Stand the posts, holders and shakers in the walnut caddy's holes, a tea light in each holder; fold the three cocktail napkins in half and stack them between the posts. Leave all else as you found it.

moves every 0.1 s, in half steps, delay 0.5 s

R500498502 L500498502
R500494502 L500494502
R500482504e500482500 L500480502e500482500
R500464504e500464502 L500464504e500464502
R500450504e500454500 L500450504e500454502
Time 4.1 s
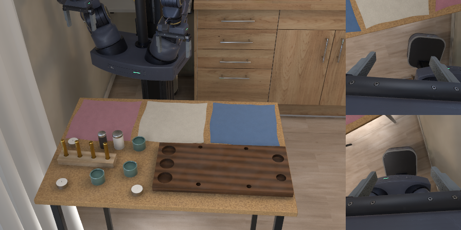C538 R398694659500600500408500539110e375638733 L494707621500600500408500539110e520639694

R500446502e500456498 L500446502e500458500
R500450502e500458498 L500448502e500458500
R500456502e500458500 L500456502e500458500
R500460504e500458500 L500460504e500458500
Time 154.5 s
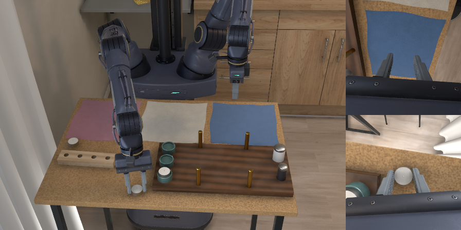C538 R462752481504596473401500486037e445674571 L549722568500600500510500599041e563620633

R498490502
R500478502
R500462502
R500450502
R498434504
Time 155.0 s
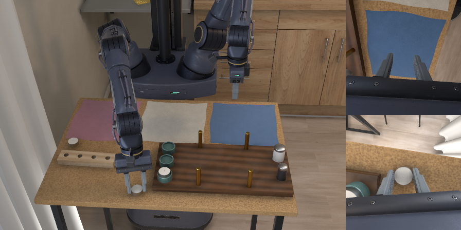C538 R462752481504596473401500486037e445673571 L549722568500600500510500599041e563620633

R502422508
R522436530500498500500
R546454554500496500500
R562476572500496500500
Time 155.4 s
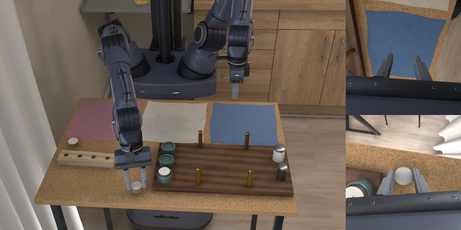C538 R462745481504596473401500486037e445670572 L549722568500600500510500599041e563620633

R568490578500496500500
R562498572500496500500
R554500564500496500500
R542500552500496500500
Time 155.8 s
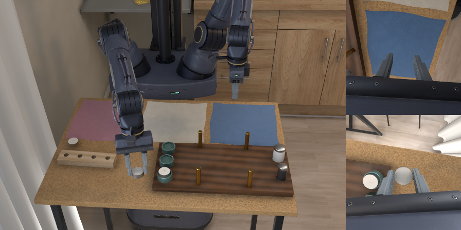C538 R467732487504596473401500485037e446659577 L549722568500600500510500599041e563620633

R534502542
R518508524
R506514512
hold
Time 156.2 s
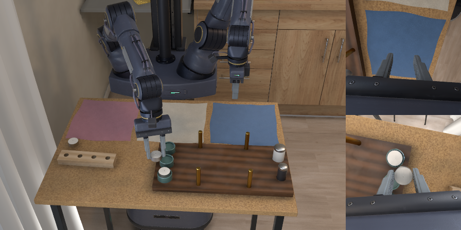C538 R481731501505596472402500482037e452647586 L550722568500600500510500599041e563620633

R498504502
hold
hold
R498504502
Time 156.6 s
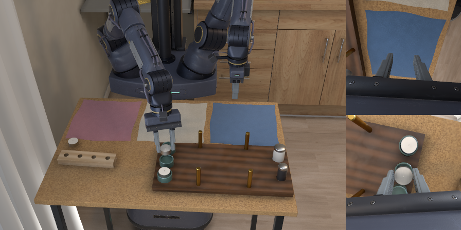C538 R486734507505596472402500481037e454645589 L549722568500600500510500599041e563620633

R498510502
R498518504
R498522504
R498518502
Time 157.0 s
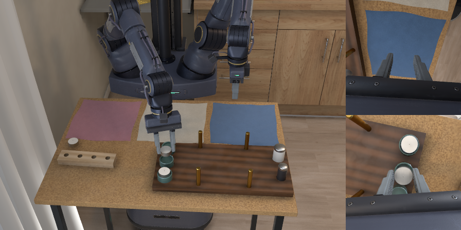C538 R486734507506596473402500481037e454645589 L549722568500600500510500599041e563620633

R498512500
hold
R498500502
hold
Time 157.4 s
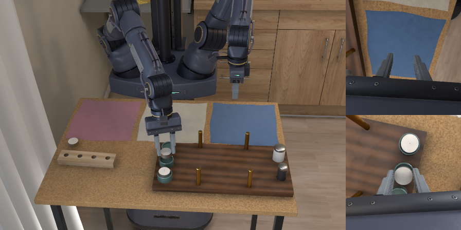C538 R486738507505596473402500481037e455647588 L549722568500600500510500599041e563620633

hold
hold
R500498502
R500500502
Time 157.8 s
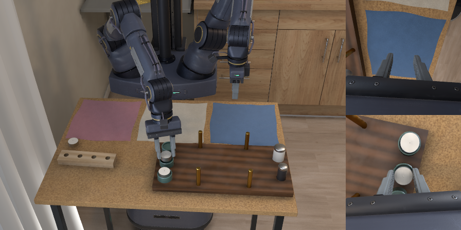C538 R486740507506596473402500481037e455647587 L549722568500600500510500599041e563620633

R500502502
R498504502
R498504502
R498506504
R498504504
R498504502
R498504502
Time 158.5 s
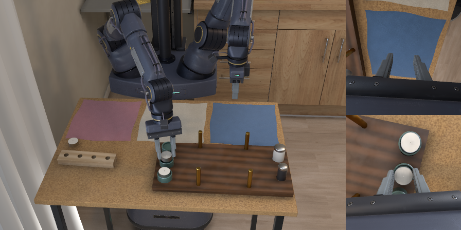C538 R486740507506596473402500481037e455648587 L550722568500600500510500599041e563620633

R498504502
R498504502
R498504502
R498498502
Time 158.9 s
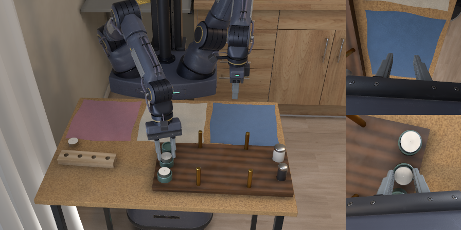C538 R486742507505596473402500481037e456648587 L549722568500600500510500599041e563620633

hold
hold
hold
hold
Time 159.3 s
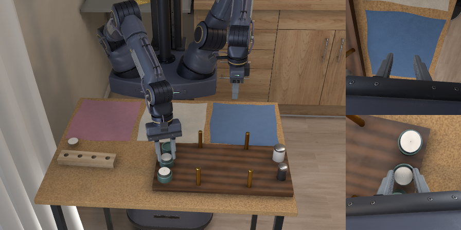C538 R486742507506596473402500481037e456649586 L549722568500600500510500599041e563620633

hold
R498498502500500500513
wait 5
R498488502
R498478502
R498462502
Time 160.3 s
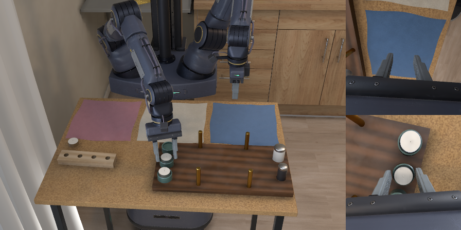C538 R486742507505596473402500481050e456649586 L549722568500600500510500599041e563620633

R492454506
R464462516502504500500
R434480528502508500500
R412492536502510500500
R404496540504510500500
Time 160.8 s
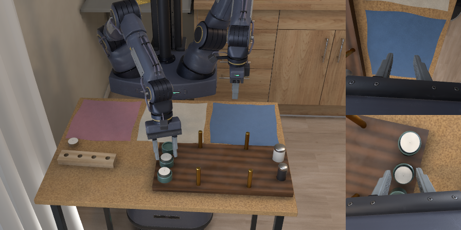C538 R486737507506596473402500481050e455647588 L549722568500600500510500599041e563620633

R400498542504510500500
R400500540504512500500
R400500542504512500500
R398498542504512500500
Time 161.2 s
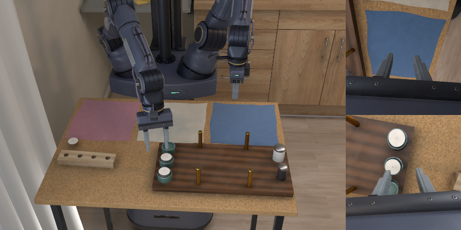C538 R472733513504596474401500486050e448639592 L549722568500600500510500599041e563620633

R400498542504512502500
R400498540504512502503
R400498542504510500500
R398500542504512500500
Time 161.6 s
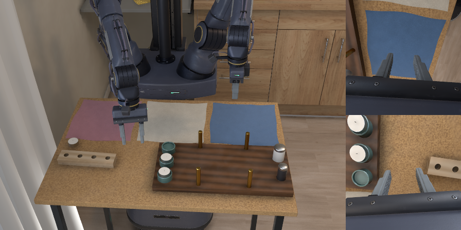C538 R453733520502597476400501494050e436632598 L549722568500600500510500599041e563620633

R400500542504512500500
R404498540504510500500
R406498538504510500500
R412502538504510500500
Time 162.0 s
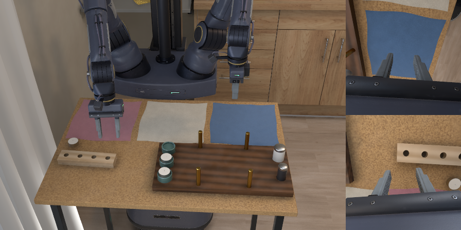C538 R432733529500598478400501502051e425628604 L549722568500600500510500599041e563620633

R428510530502508502500
R450522522502506502500
R472536512502504500500
R490542506
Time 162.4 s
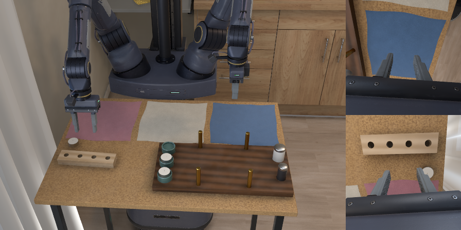C538 R408733538499598481401501511053e415626609 L549721568500600500510500599041e563620633

R500536502
R502524502
R500510502
R500502502
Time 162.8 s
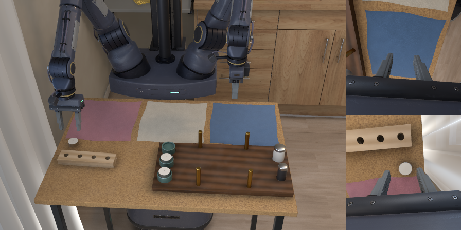C538 R399738542498598483401500515053e411628609 L549721568500600500510500599041e563620633

hold
hold
hold
hold
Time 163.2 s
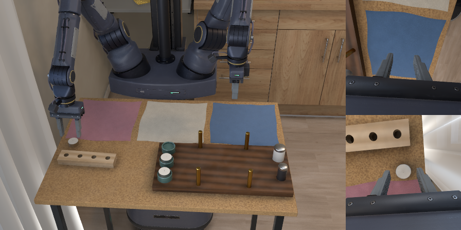C538 R399744542498599483401500515053e410630606 L549721568500600500510500599041e563620633

R502498502
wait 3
R500510502
R500520502
R500530504
R500534504
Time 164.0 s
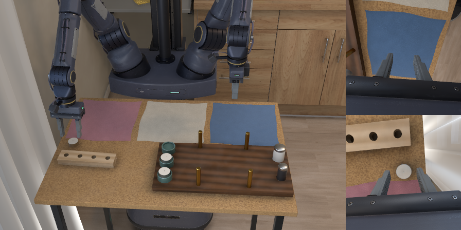C538 R399744542498599483401500515053e411630606 L549721568500600500510500599041e563620633

R500530504
R500520502
R500510502
R500502502
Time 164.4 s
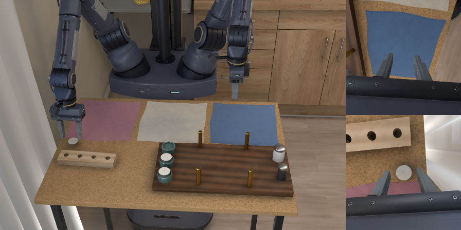C538 R400748542498599483401500515053e410632604 L549721568500600500510500599041e563620633

hold
R500498502500500500497
hold
hold
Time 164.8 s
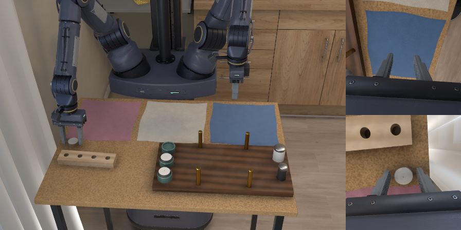C538 R399753542498599483401500515053e410634601 L549721568500600500510500599041e563620633

hold
R500498502498500500497
R500498502498500500497
R500500502500500500497
R500500502500500500497
R500498502500500500497
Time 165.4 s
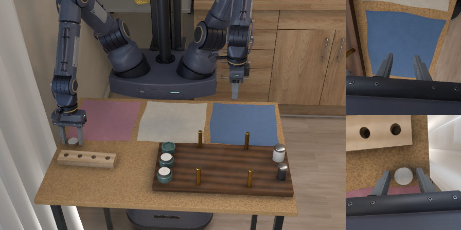C538 R400753542498599483401500515050e410634601 L549721568500600500510500599041e563620633

R500498502500500500497
R500498502500500500497
R500498502500500500497
R500498502500500500497
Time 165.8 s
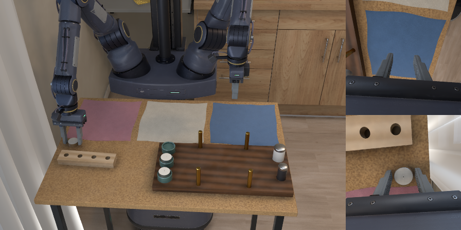C538 R400753542498598482401500515043e410634601 L549721568500600500510500599041e563620633

R500498502500500500497
hold
R500500502500500500497
R500500502500500500497
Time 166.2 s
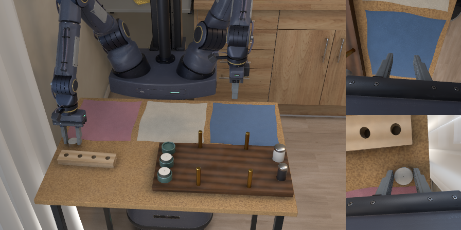C538 R400753542498598483401500515037e410634601 L549721568500600500510500599041e563620633

R500498502500500500497
R500500502500500500497
R500500502500500500497
hold
R500500502500500500497
hold
R500498502
R500490502
R500478502
R500462500
R500450500
R500436502
R506428502
R534434494500496500500
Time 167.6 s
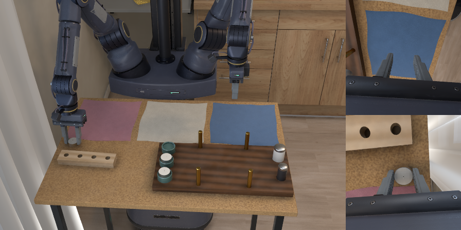C538 R400752543498599483401500515037e410633602 L549722568500600500510500599041e563620633

R566454488500492502500
R590476482500490502500
R598494480500490500500
R600500480500488500500
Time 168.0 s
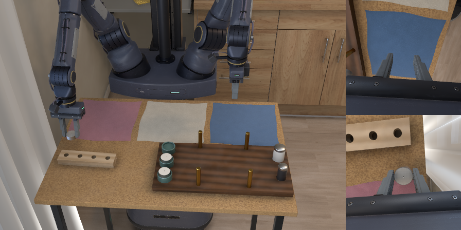C538 R400740542498598483401500515037e411627610 L549721568500600500510500599041e563620633

R602500482500488500500e552504478
R602498482500488500500e554506480
R600498480498488498500
R600500480500490498500
